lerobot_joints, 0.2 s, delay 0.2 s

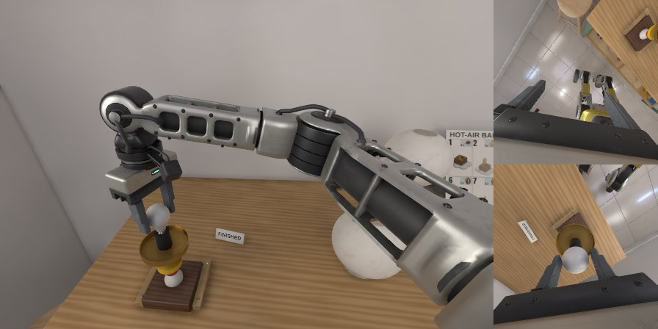R joints 93 13 -82 76 -88 99 -155, 488 -26 229, -1 0 -100, -61 79 1, 54. L joints 127 68 -87 125 -55 111 -116, 284 259 358, 0 0 -100, 0 -100 0, 110. Torso joints 419. Base. Camera 122 -40 519, 79 -39 -48, -44 -90 0
{"right_j1.pos": 93.3, "right_j2.pos": 13.2, "right_j3.pos": -82.3, "right_j4.pos": 76.2, "right_j5.pos": -88.5, "right_j6.pos": 99.0, "right_j7.pos": -154.6, "right_grip.pos": 49, "left_j1.pos": 127.0, "left_j2.pos": 67.9, "left_j3.pos": -86.9, "left_j4.pos": 124.9, "left_j5.pos": -55.3, "left_j6.pos": 111.2, "left_j7.pos": -115.8, "left_grip.pos": 100, "t1.pos": 418.9, "forward.pos": 0.0, "left.pos": 0.0, "turn_left.pos": 0.0}

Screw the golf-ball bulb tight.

{"right_j1.pos": 93.4, "right_j2.pos": 13.2, "right_j3.pos": -82.3, "right_j4.pos": 76.2, "right_j5.pos": -88.5, "right_j6.pos": 99.0, "right_j7.pos": -154.4, "right_grip.pos": 38, "left_j1.pos": 127.0, "left_j2.pos": 67.9, "left_j3.pos": -86.9, "left_j4.pos": 124.9, "left_j5.pos": -55.3, "left_j6.pos": 111.2, "left_j7.pos": -115.8, "left_grip.pos": 100, "t1.pos": 418.9, "forward.pos": 0.0, "left.pos": 0.0, "turn_left.pos": 0.0}
